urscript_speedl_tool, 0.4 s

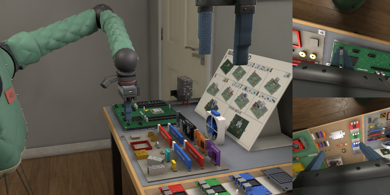R 122 72 513, 0 100 0, -26 0 97, 110. L -75 384 1095, 0 100 0, -26 0 97, 10. Base. Camera 435, -1 28 96, 100 2 0

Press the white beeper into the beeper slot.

speedl(in_tool([0.001, 0.000, 0.000, 0.00, 0.00, 0.00]), a=5) # right
rq_move(0) # right
speedl(in_tool([0.000, 0.001, 0.044, 0.00, 0.00, 0.00]), a=5) # left
rq_move(255) # left
set_base([0.000, 0.000, 0.000])
